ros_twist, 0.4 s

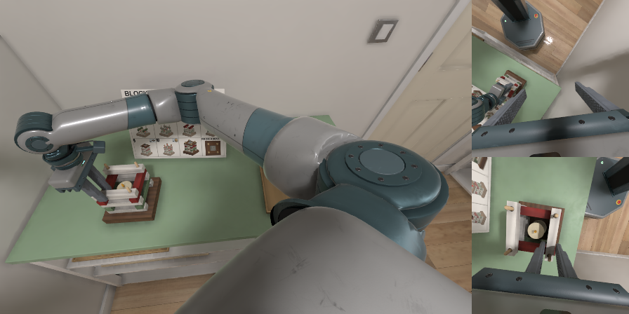R 618 15 937, 0 0 -100, -75 66 0, 28. L 562 291 1240, 0 0 -100, 0 100 0, 128. Base. Head -46 50. Camera 110 -53 1485, 44 -46 -77, -72 -70 0

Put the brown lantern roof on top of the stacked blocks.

right_twist: {linear: {x: -0.005, y: -0.005, z: 0.074}, angular: {x: 0.00, y: 0.00, z: 0.00}}
right_gripper: {position: 0.028}
left_twist: {linear: {x: 0.000, y: 0.000, z: 0.000}, angular: {x: 0.00, y: 0.00, z: 0.00}}
left_gripper: {position: 0.128}
cmd_vel: {linear: {x: 0.000, y: 0.000}, angular: {z: 0.000}}
head: {pan: 0.00, tilt: 0.00}
